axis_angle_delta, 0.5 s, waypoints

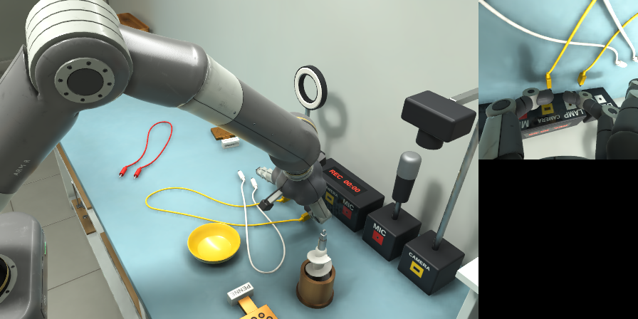R 715 84 43, 34 35 -88, -27 93 26, 15, tips 0 -20 158, 30 125 157, 0 18 160, -30 122 159. Base. Camera 317 -575 689, 28 77 -57, 94 -34 0

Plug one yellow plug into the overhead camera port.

position: 0.2 0.2 -2.0; rotation: 0.00 -0.02 -1.00 5.2; thumb: 0.0 0.0 0.0; index: 0.0 0.0 -0.1; middle: 0.0 0.0 0.0; ring: 0.0 0.3 -0.3
base: 0.0 0.0 0.0
